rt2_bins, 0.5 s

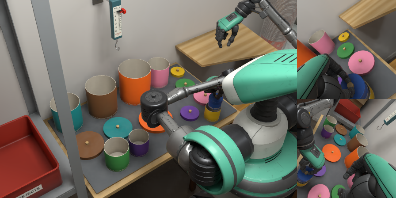R 419 -282 352, -1 0 -100, 31 95 -1, 11, tips 15 28 125, 15 65 125, 6 44 74, -10 40 66, -22 39 60. L 354 -210 148, -3 -18 -98, -99 14 0, 4, tips 15 -32 124, 16 -56 126, 7 -45 64, -10 -43 57, -22 -42 52. Base. Camera -295 696 1111, 57 -46 -68, -61 -79 3

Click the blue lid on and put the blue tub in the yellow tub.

0 128 128 128 128 128 128 225 128 128 128 128 128 128 128 128 128 128 128 128 128 128 128 128 129 100 128 128 128 255 128 128 128 128 128 128 128 128 128 128 128 128 128 128 128 128 128 128
